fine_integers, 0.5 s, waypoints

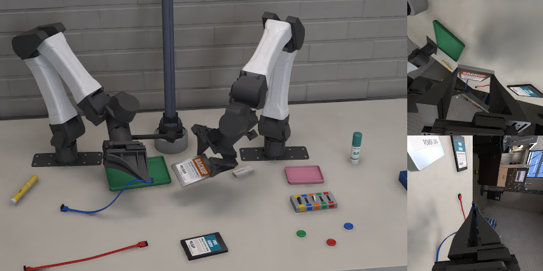R 326 -63 116, 91 18 -37, 32 24 92, 6. L 244 94 99, -5 -67 -74, 81 41 -42, 69. Camera 1703 4 1104, -85 5 -53, 5 100 0
32622,-6331,11595,11864,17340,10238,551,24354,9360,9883,12446,23821,-9502,6881

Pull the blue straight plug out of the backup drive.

32412,-4660,9365,12069,18471,9855,0,25316,10098,10042,13217,23119,-8983,5881
